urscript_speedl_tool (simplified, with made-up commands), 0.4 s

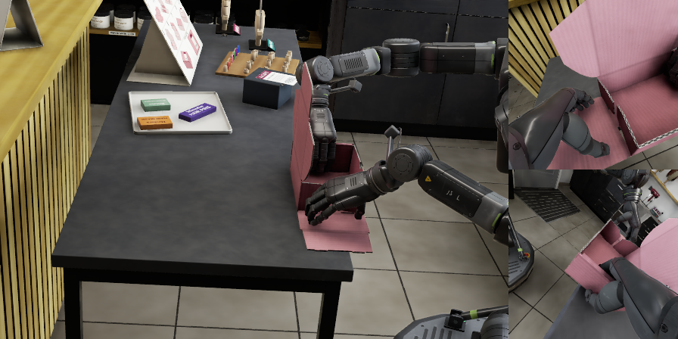R 222 797 1717, 0 100 0, 16 0 -99, 10, tips 18 40 121, 22 66 124, 4 64 124, -12 63 120, -27 62 109. L 230 787 1462, -6 91 41, 100 5 4, 85, tips 15 3 124, 21 -97 125, 4 -97 125, -13 -97 122, -27 -96 106. Base. Camera 1614, 3 43 90, 100 -7 0

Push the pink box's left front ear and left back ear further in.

right: speedl(in_tool([-0.002, 0.001, -0.003, 0.00, 0.00, 0.00]), a=5)
right: rq_move(98)
right: set_thumb([-0.005, -0.060, 0.008])
right: set_index([-0.003, 0.041, 0.002])
right: set_middle([0.000, 0.043, 0.003])
right: set_ring([0.000, 0.043, 0.002])
right: set_little([0.000, 0.048, 0.000])
left: speedl(in_tool([0.000, 0.000, 0.000, 0.00, 0.00, 0.00]), a=5)
left: rq_move(28)
left: set_thumb([0.000, 0.000, 0.000])
left: set_index([0.000, 0.000, 0.000])
left: set_middle([0.000, 0.000, 0.000])
left: set_ring([0.000, 0.000, 0.000])
left: set_little([0.000, 0.000, 0.000])
set_base([0.000, 0.000, 0.000])
